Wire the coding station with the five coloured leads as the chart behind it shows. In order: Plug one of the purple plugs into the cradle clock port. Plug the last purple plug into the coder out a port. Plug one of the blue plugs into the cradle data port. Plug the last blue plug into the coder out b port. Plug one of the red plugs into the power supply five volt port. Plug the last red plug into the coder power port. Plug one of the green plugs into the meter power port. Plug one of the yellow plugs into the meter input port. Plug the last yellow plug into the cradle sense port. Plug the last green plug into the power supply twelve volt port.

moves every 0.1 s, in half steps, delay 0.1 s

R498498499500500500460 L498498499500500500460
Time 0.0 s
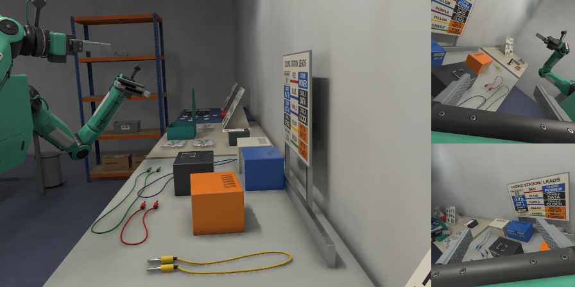C511 R429486516576506565564513424110e370546414 L422521645536509407415463463110e340584705

R508494497500500500460 L503506497501496503460
R525486493500500500460 L511520494502488505460
R553482495497498501460 L524540491502476510460
R580480498495498502461 L535554489504462517470
R586506518491496505500 L542564490504450521500
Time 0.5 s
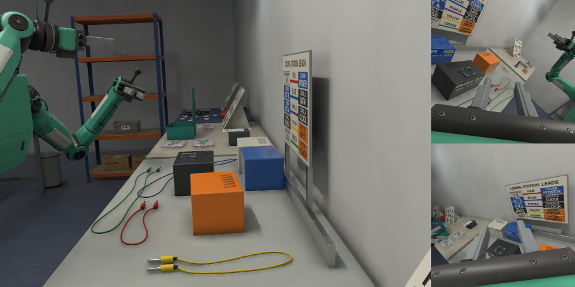C511 R437483515575508566565513425037e374545416 L426527644546512412422459453030e337585705

R571548546485492509500 L542566490505444524500
R556580568482490512500 L538564493507442525500e465468526
R546590575480490511500 L535560494507442525500e488466523
R542592575479490513500 L535558495505442524500e514478513
R541592572477488514500 L531558498504440526500e542496499
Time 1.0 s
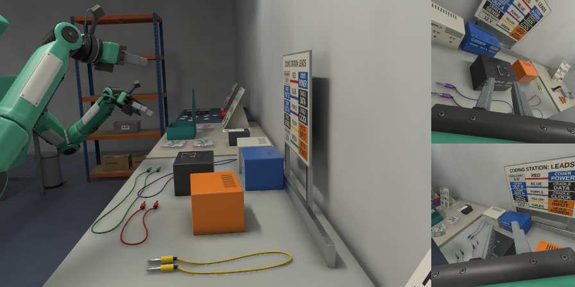C511 R454499529569524569569508428029e388548428 L437544641577530445464449422030e327580710

R541590572477488514500 L530556500506440527500e570516480
R538592573477486514500 L528556501506440527500
R539590571476486516500 L526554500507440525500
R539592571476488516500 L522556499505440524500
R539590571477488514500 L523556497504440526500
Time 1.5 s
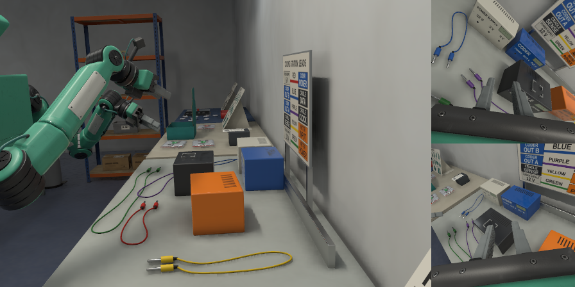C511 R465523549555547568577503436029e400551442 L445560641585551491520451415030e344584704

R537590571477488514500 L521556496506440527500e608502447
R540588570477488514500 L520556494506442527500e605470465
R539588571477488512500 L519558495506442527500e599460469
R534578563482490512500 L516556494505448524500e584466467
R527562549485494509500 L512546492505460519500e568452484
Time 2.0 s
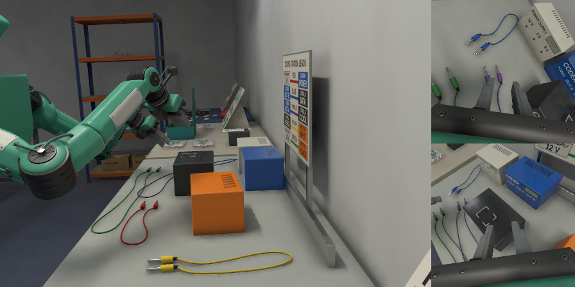C511 R476547568541567562583500445029e410552460 L451575640564569535570466438030e370583691

R520550539489496506500 L508538491503468514500e562412512
R519548537491496505500 L509536495503470514500e563386521
R520554535491494505500 L508546501503470514500e555400509
R518558530491496505500 L507554503501472513500e543432492
R511548520495498502500 L506548502499482508500e525460493
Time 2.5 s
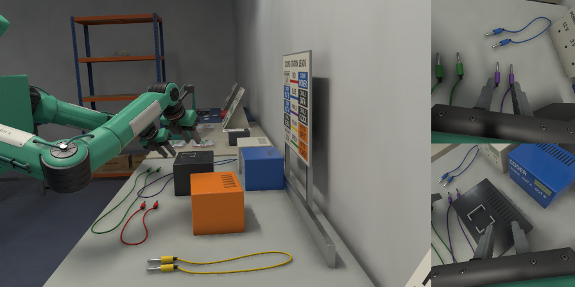C511 R482562578533575557586500449029e415553473 L454588640541574553589478461030e387562692

R504532511 L502532501498492504500e514474497
R501514503500500500500 L498516499
hold
hold
hold
hold
